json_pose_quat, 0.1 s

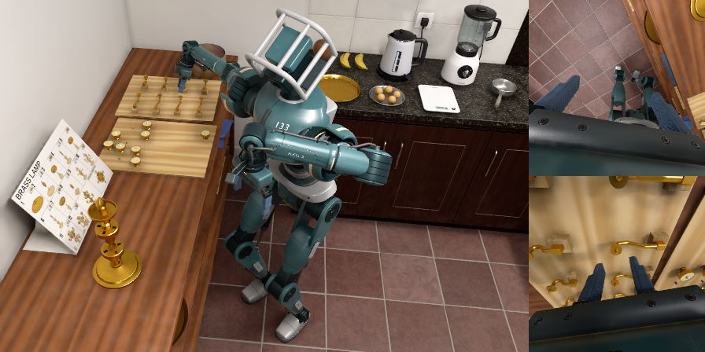R -30 -799 97, 28 -9 -95, 48 88 5, 39. L 382 228 443, 0 0 -100, 0 -100 0, 110. Base. Camera 992 944 1407, -49 -54 -68, -76 64 4
{"right": {"position": [-0.030, -0.799, 0.097], "rotation": [0.150, 0.248, 0.957, -0.011], "gripper": 0.039}, "left": {"position": [0.382, 0.228, 0.443], "rotation": [0.001, 1.000, 0.000, 0.000], "gripper": 0.110}, "base": [0.000, 0.000, 0.000]}

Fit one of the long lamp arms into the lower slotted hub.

{"right": {"position": [-0.028, -0.796, 0.078], "rotation": [0.150, 0.248, 0.957, -0.008]}}
